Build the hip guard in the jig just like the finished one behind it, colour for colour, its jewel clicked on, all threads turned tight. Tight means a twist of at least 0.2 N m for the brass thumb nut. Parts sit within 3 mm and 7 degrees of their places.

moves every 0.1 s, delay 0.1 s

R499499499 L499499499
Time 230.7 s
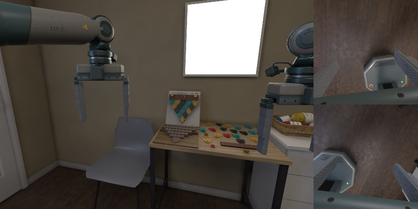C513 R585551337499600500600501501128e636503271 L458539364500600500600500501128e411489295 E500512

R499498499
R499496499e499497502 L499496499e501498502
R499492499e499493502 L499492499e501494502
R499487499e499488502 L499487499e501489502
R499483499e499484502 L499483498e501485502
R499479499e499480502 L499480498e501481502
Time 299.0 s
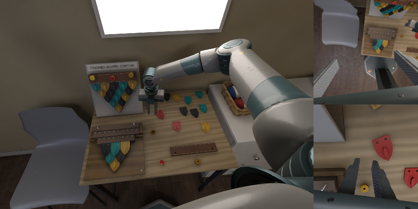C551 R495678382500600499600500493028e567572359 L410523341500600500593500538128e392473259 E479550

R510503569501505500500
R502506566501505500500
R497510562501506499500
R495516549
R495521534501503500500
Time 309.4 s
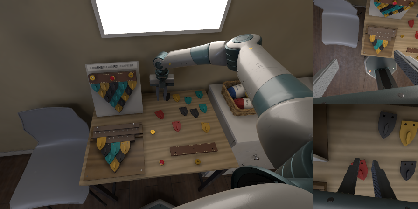C551 R508671403500600499600500505028e572568359 L410523341500600500593500538128e392473259 E479550

R523534547
R515540531
R508538516
R502526505
hold
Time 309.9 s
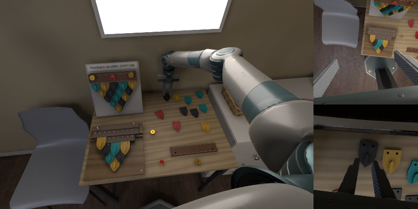C551 R517683421500600499600500504028e561579358 L410523341500600500593500538128e392473259 E479550

hold
hold
hold
hold
hold
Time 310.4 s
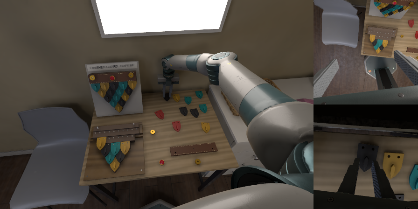C551 R517687422500600500600500504028e559582357 L410523341500600500593500538128e392473259 E479550

hold
R499498498
hold
R499498498
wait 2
R501504499500501500500
R502510499
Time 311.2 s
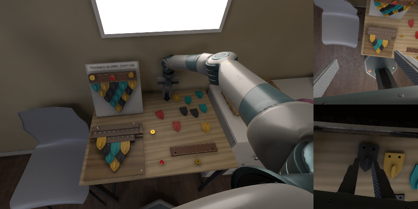C551 R517687422500600500600500504028e559582357 L410523341500600500593500538128e392473259 E479550

R502511499
R500507498500501500500
hold
R500500498
hold
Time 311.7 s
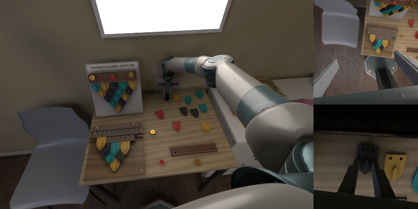C551 R517690422500600500600500502028e557585356 L410523341500600500593500538128e392473259 E479550

R501499498500500500472
hold
hold
hold
R500497498
R500487498
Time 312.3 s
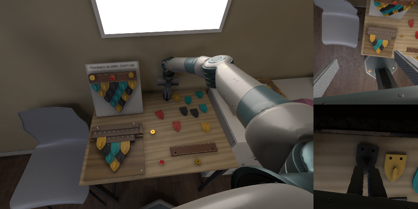C551 R517690422500600500600500502009e557585356 L410523341500600500593500538128e392473259 E479550

R499474496
R496459490
R492450480
R486453465500499500500
R479463452
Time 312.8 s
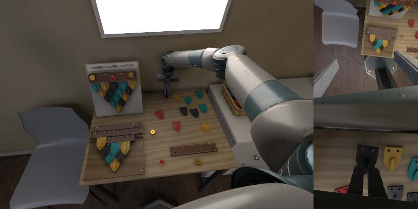C551 R516678419500600501600500502009e565577358 L410523341500600500593500538128e392473259 E479550

R473478443499498500500e514478502
R469489439
R466496438499498500500
R463499439
R460499441
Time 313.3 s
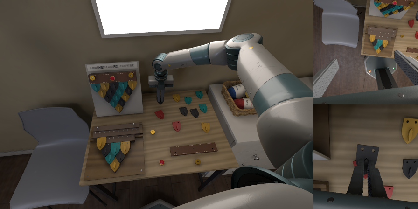C551 R504671396500600501600500504009e572567359 L410523341500600500593500538128e392473259 E479550

R457499443499498500500
R454499446
R452499449500498500500
R450499451500498500500
R449499452e454504501
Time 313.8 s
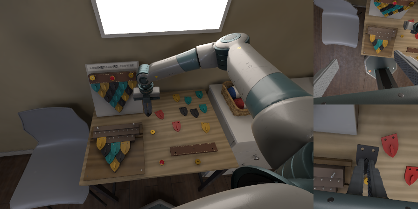C551 R486671373500600500600499507009e563567360 L410523341500600500593500538128e392473259 E479550

R448499453499498501500
R448499453
R448499454500498501500
R448499453
R448499454500498500500
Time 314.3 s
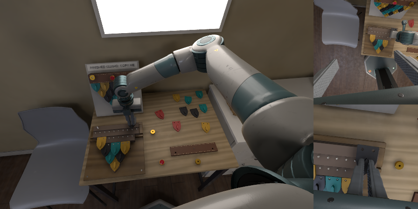C551 R465670354500600500600500509009e545569360 L410522341500600500593500538128e392473259 E479550

R449501454500498500500
R450507455
R454514458500498501500
R466521469
R479524481
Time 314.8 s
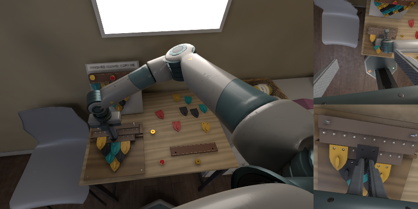C551 R444673336501600500599499512009e523574354 L410523341500600500593500538128e392473259 E479550

R492518491
R498510496
hold
hold
hold
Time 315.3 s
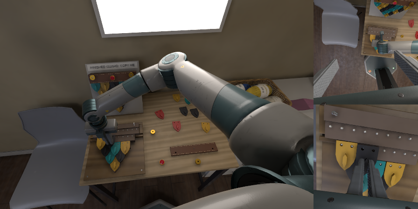C551 R440679333500600500599500512009e517579351 L410523341500600500593500538128e392473259 E479550

hold
hold
hold
R502499501
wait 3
R502501499
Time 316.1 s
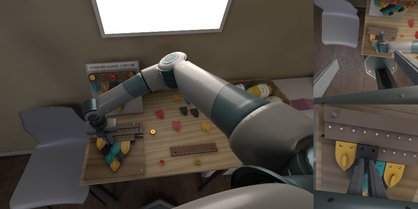C551 R441679333500600500599500512009e517579351 L410523341500600500593500538128e392473259 E479550

R502503499
R502506499
R501507499
R501506499
hold
hold
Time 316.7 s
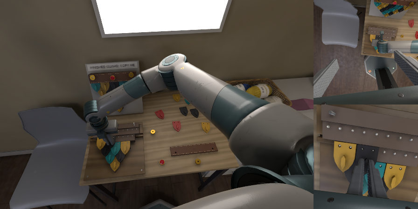C551 R441682333500600500599500512009e517581350 L410523341500600500593500538128e392473259 E479550

hold
R501500499500501500519
hold
hold
R501499499500500500500
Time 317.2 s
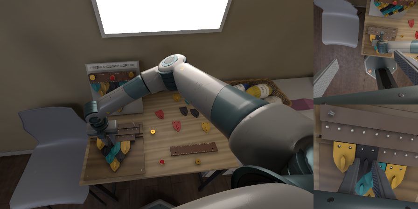C551 R441682333500600500599500511028e517581350 L410523341500600500593500538128e392473259 E479550

R502492499
R503481500
R512471507
R526467518e528473516
R542472529500502500500
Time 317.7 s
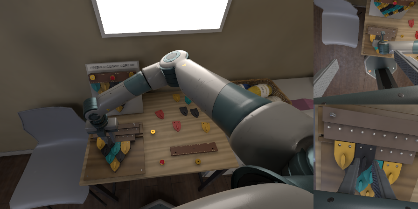C551 R443676334500600500599500512028e518578352 L410523341500600500593500538128e393473259 E479550

R553481536500503500500
R558491539
R560496541500503500500
R560498541500503499500
R560499541500503499500
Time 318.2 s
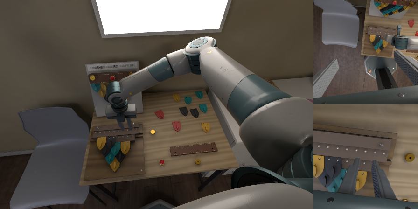C551 R464671350499600500600501508028e539570359 L410523341500600500593500538128e392473259 E479550

R560499541500503499500
R560499541500503500500
R559499541500503500500
R559499541500503500500e547492497
R559499541500503500500
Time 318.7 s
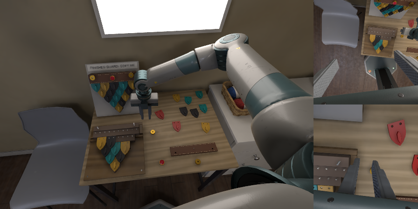C551 R488671367500600500600500504028e563568360 L410523341500600500593500538128e392473259 E479550

R560498541500503500500
R560499540500503499500
R560499540500503499500
R559499541500503499500
R559499541500503500500
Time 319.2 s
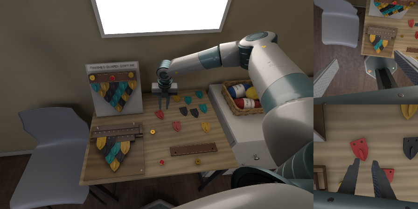C551 R515671387500600500600500499028e585565357 L410523341500600500593500538128e392473259 E479550

R559499541501503500500
R559499540501503500500e523499492
R559500540501503500500
R558503540500504500500
R554513537
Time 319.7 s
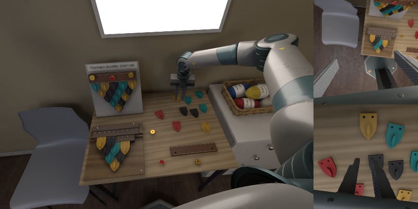C551 R537671403499600500600501495028e594564354 L410523341500600500593500538128e392473259 E479550

R547528533
R535538524501501499500
R521540514
R509531506
hold
